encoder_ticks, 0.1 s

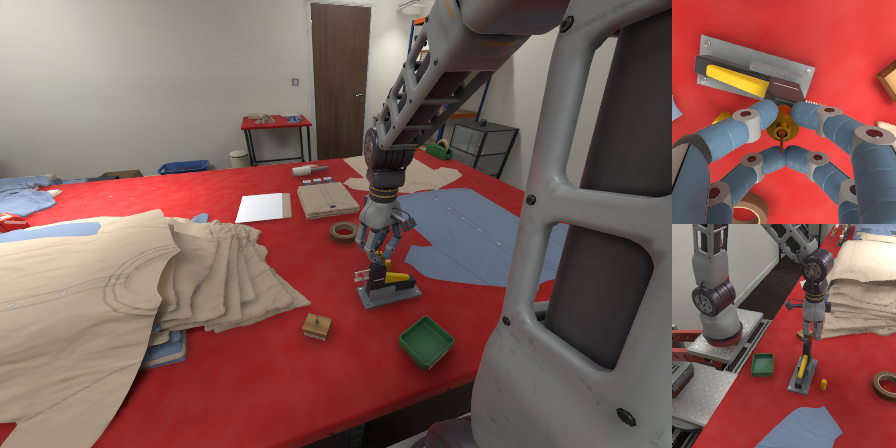R joints 7 9 123 -1 49 -114, 710 -54 155, -2 -1 -100, -29 96 0, 8, tips 21 -11 145, 18 13 145, -18 6 143, -18 -5 142. Torso joints 336. Base. Camera 320 165 527, 80 -23 -55, -28 -96 0
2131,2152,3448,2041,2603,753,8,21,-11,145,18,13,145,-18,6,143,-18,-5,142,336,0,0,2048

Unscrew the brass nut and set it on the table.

2128,2157,3440,2043,2597,757,0,20,-6,143,18,3,141,-18,0,140,-18,0,140,336,0,0,2048
